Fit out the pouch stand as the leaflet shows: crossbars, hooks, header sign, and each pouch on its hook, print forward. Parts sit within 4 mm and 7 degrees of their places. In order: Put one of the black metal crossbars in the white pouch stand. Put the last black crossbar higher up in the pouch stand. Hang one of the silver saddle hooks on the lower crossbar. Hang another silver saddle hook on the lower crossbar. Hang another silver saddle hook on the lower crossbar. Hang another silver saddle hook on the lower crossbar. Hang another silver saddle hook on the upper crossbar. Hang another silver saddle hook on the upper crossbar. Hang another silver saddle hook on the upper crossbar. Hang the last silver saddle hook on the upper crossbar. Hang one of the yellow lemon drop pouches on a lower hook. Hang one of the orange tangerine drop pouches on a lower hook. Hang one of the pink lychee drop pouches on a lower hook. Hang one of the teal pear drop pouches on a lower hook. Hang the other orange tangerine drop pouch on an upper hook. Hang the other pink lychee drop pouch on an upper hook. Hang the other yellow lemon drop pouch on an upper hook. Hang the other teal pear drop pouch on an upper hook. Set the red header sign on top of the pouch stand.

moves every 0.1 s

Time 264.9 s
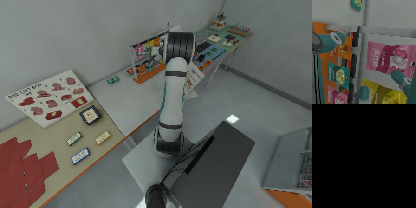C555 R482624451427559534506456590097t500443646i613463629m533546647r467546646l389464631e520545337

R478503479513473479500
R478502480513472480500
R477503480512471480500
R478503480511472482500
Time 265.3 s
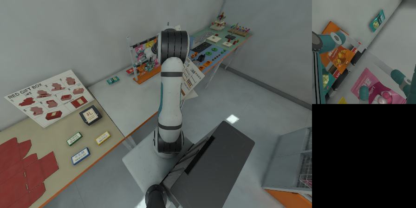C555 R473626442437576518456446572097t500443646i613463629m533546647r467546646l389464631e514544335

R482502483509477486500
R487500488507483491500
R493500493503490495500
hold
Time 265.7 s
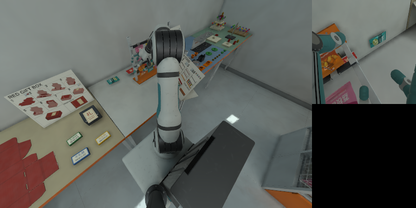C555 R467627437445583511432448552097t500443646i613463629m533546647r467546646l389464631e511543334

R501499499500500500500
hold
hold
R500496499e500497501
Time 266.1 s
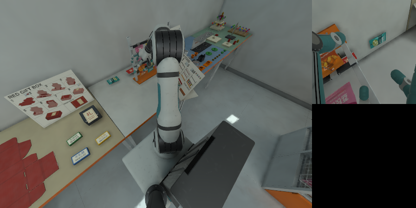C555 R467627437446583511431448551097t500443646i613463629m533546647r467546646l389464631e510543334

R500490499e500492501
R500484499e500485501
R500478499e500481501
R500474499e500479500
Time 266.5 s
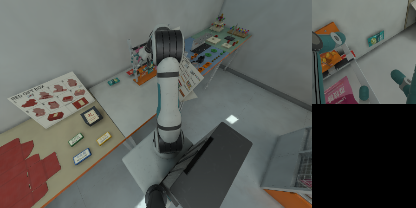C555 R467627437445583511431448551097t500443646i613463629m533546647r467546646l389464631e510543334

R501474499e500479500
R501477499e500479500
R501479499e500480501
R500479499e500480501
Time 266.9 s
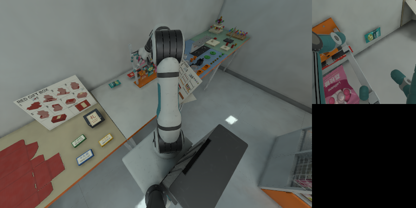C555 R467626437445583511431448551097t500443646i613463629m533546647r467546646l389464631e510543333

R500478499e500480501
R500478499e500480500
R501480499e500480501
R501479499e500479501
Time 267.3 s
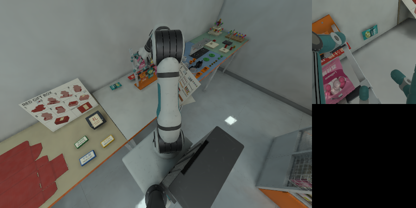C555 R467626437446583511431448551097t500443646i613463629m533546647r467546646l389464631e510543334

R501478499e500479500
R500478498e500480500
R500479498e500480500
R500479499e500480501
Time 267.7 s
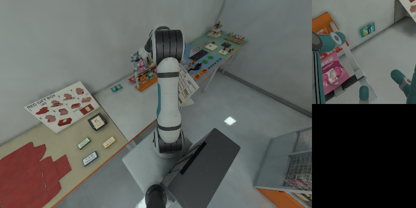C555 R467626437445583511431448551097t500443646i613463629m533546647r467546646l389464631e510543333

R501481499e500480502
R501486499e500481502
R501492499e500489502
hold
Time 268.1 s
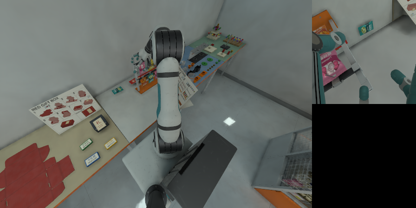C555 R467628437446583511431448551097t500443646i613463629m533546647r467546646l389464631e510543334

hold
hold
hold
hold
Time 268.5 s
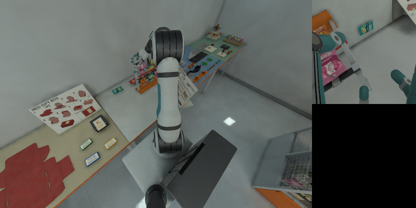C555 R467628437445583511431448551097t500443646i613463629m533546647r467546646l389464631e510543334

B502498500
B507492500
B515484501
B522477501
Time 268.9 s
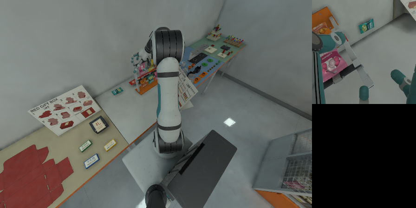C555 R467627438446583511431448551097t500443646i613463629m533546647r467546646l389464631e511543336

B529470501
B534464501
B539458502
B543455502
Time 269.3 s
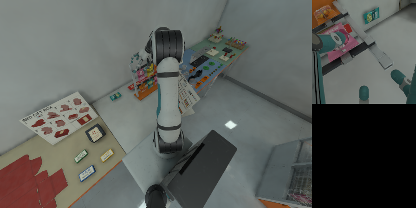C555 R467627437446583511431448551097t500443646i613463629m533546647r467546646l389464631e511543335

B545452502
B546451502
B547451502
B546452502
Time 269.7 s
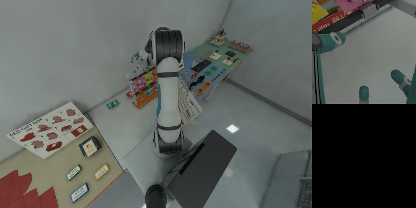C555 R467628437445583511431448551097t500443646i613463629m533546647r467546646l389464631e510543330

B543454502
B539458502
B535463501
B529469501
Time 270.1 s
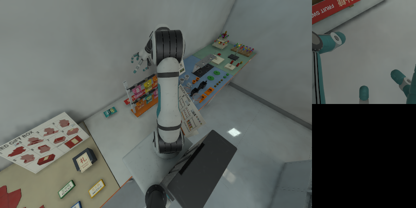C555 R467628437445583511431448551097t500443646i613463629m533546647r467546646l389464631e510543333

R499498497 B523476501
B516483501
B508491500
hold
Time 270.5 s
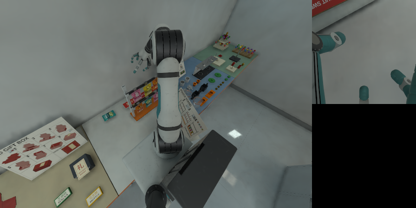C556 R467628436445583511431449551097t500443646i613463629m533546647r467546646l389464631e510543332

hold
hold
hold
hold
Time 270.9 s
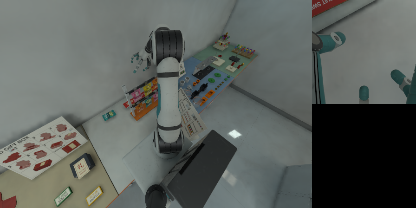C555 R467628437446583511431448551097t500443646i613463629m533546647r467546646l389464631e510543334

hold
hold
hold
R494505494502493497500
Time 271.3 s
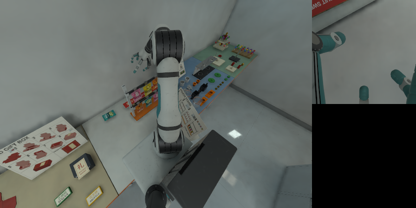C555 R467627437445583511431448551097t500443646i613463629m533546647r467546646l389464631e510543334

R487513490504485494500
R479523484505475491500
R473530479506468490500
R470535477507465490500
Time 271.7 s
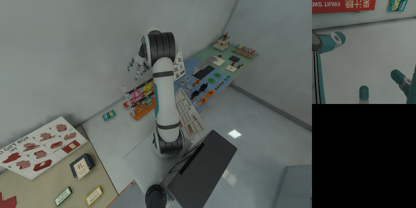C555 R457639430456590498411456515097t500443646i613463629m533546647r467546646l389464631e505546337

R469535476506464492500
R468535475505464493500
R468536475505464494500
R468537475505464495500
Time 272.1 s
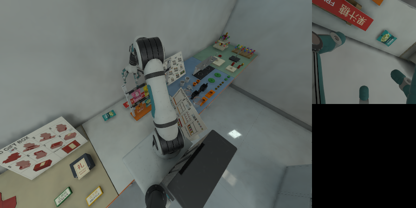C555 R446653420468594486412465469097t500443646i613463629m533546647r467546646l389464631e496552341

R468538474504464496500
R467538474504463497500
R466539473504463498500
R464540473504464498500
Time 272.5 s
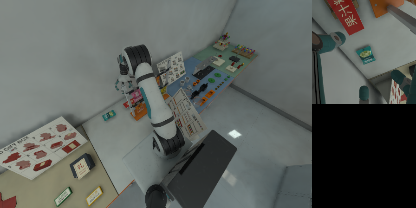C555 R430673408485596478446473420097t500443646i613463629m533546647r467546646l389464631e484560344

R463541473504464499500
R462542473505466499500
R461542473505468500500
R460542473506470501500
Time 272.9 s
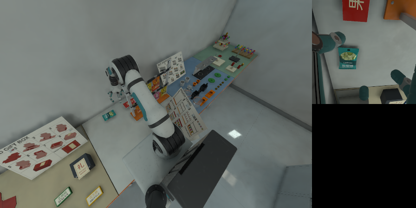C555 R413691397498598480492480402097t500443646i613463629m533546647r467546646l389464631e469570344

R459542475506471501500
R459542475507472502500
R460542474507472503500
R460542474508472503500
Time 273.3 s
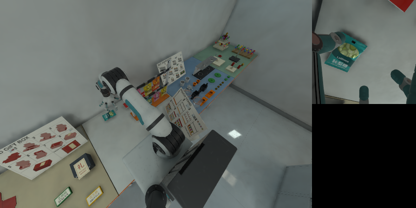C555 R398708387502599488529488405097t500443646i613463629m533546647r467546646l389464631e456583340

R462541475508473504500
R469533480507477504500
R479522486506482503500
R490510493504490502500
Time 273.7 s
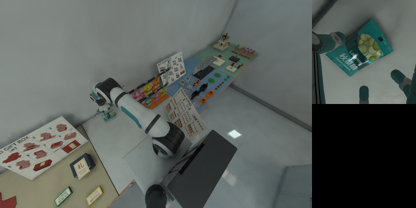C555 R384722379501600499560498420097t500443646i613463629m533546647r467546646l389464631e447593334

hold
R501499500
hold
R501500500
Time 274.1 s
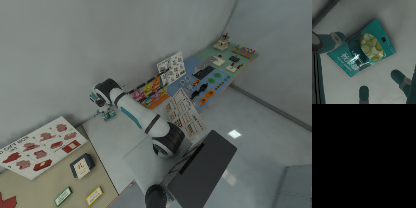C555 R383723379500600500563500422097t500443646i613463629m533546647r467546646l389464631e446594334

R501503498499502500500
R500508497499504501500
R500514496500504501500
R499518497500504500500
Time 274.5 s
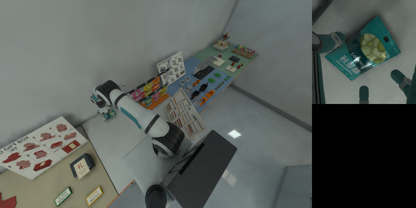C555 R382728377500600500559500419097t500443646i613463629m533546647r467546646l389464631e445596334

R500517498
R501514499
R501509500
R501506500t500502500m499498500r501499500l498499498
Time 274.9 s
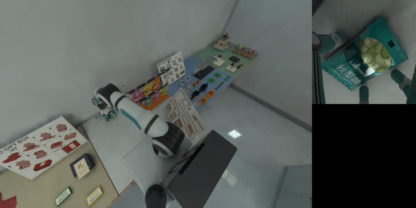C555 R382734377500600499557499418097t500443646i613463629m533546647r467546646l389464631e444602334

Rt500505500m497496500r503496500
Rt500509500m495493500r505493500
Rt500510500m494491500r506491500
Rt500501500m499498500r501499500
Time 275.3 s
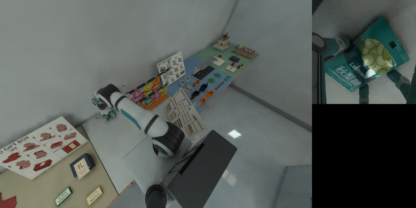C555 R382735377500600499557499418079t500453646i613463629m528539647r472539647l389464631e444603334

Rt500502500i497501503m499498500r501498500l500500499
R502498500t500503500i495502504m499498500r501498500l501500501
R502494500i495502505l501500501
R502487500i496501503
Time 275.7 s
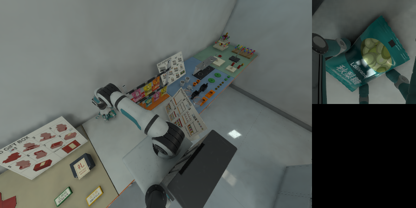C555 R382733377500600499557500418076t500454647i609465633m527537647r472538647l391465633e444602334

R503475500500502500500t500502500i497501502m498498500r502498500
R507463502500504499500i499500501
R517453508499509496500t500502499i499500501m498498499r502498499l501500500
R528448513497514492500t500503499r502498499
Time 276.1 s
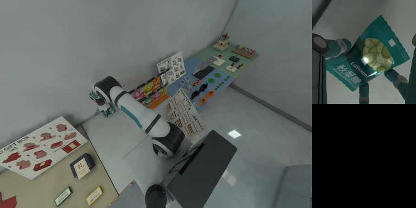C555 R385720379502600499552498414073t500455646i607465634m526536647r474537647l391465633e447590334

R535446516497516490500i500500499r501498500l501500500
R537447517499517490500t500502500i500500499l502501502
R539448517500518490500i500501500m500499500
R540449517500518489500i500500501
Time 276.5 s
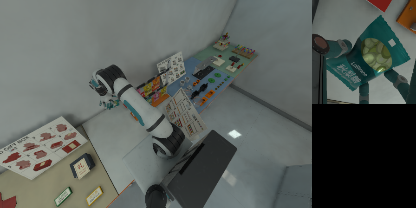C555 R403694386516599494524491403071t500457646i606466635m525535646r474536647l393465635e455576335

R540450518501518490500m499499500r501498500
R541450518502519490500
R541449517503519491500t500502500i502499498m499499500
R542450517504519492500
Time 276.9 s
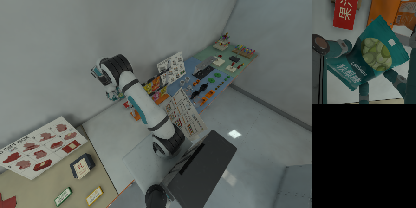C555 R420673393527596492496493400069t500458646i606465635m525535646r475535647l394466635e464565335

R542450517505520492500
R542451517505521493500m499498500
R543452517506523495500
R545453517506526497500i504499497m500499500l499500499
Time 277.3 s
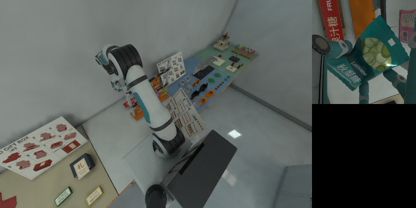C555 R435655400531595491468501405068t500458646i606465635m524534646r475535647l394466635e475555333

R546457514506531501500l498499498
R547464512505535504500
R547470509504536506500i502499498l498499498
R547476506503536508500
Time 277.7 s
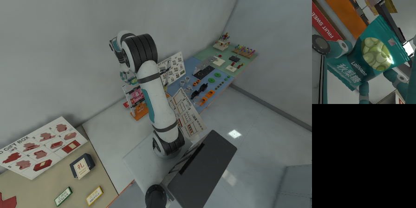C555 R456638405518597484422504438069t500458646i610464632m525534646r475535647l392465633e489545330

R549481503502536510500l498500499
R552484502502536511500
R554487500502535511500l499500499
R553489499502535511500l499499499
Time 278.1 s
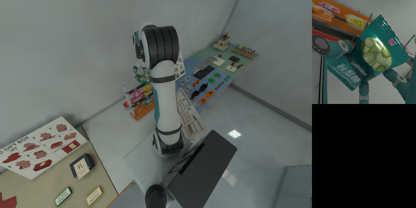C555 R477632406492599485401490486068t500458646i610464632m525534646r475535647l391465633e504537323

R551492499501535511500
R549495498500535511500
R545500498498535512500
R541503498497534514500
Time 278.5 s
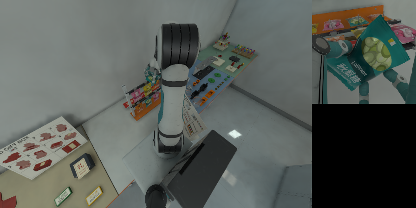C555 R497631406469595494411473538068t500458646i610464632m525534646r475535647l389464631e514533316

R538507499496533515500
R536509500494533516500
R533513501493532518500
R530515502493531519500
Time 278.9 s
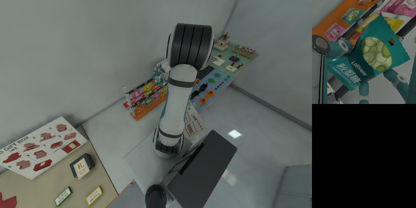C555 R511636407446584507449460576068t500458646i610464632m525534646r475535647l389464631e522533315

R528517502493531519500
R527518502492531520500
R525519502492530521500
R524519502493529521500
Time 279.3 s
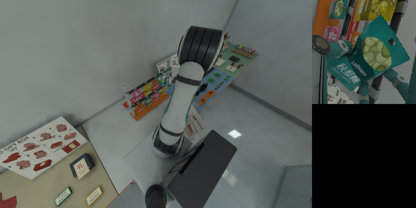C555 R521643409430566527501463593068t500458646i610464632m525534646r475535647l389464631e531537320

R524520503493529521500
R523520503493530522500
R522521504493530523500
R521522505493529522500
